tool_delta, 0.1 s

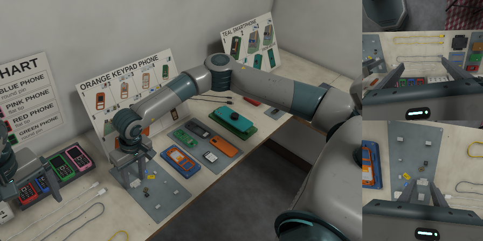R -124 791 567, 0 100 0, -74 0 -67, 50. L -314 590 315, 0 100 0, -63 0 -78, 128. Base. Camera 1616, 3 67 74, 100 -4 0

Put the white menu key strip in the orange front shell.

R501499511500500500500 L500500500 B500500500
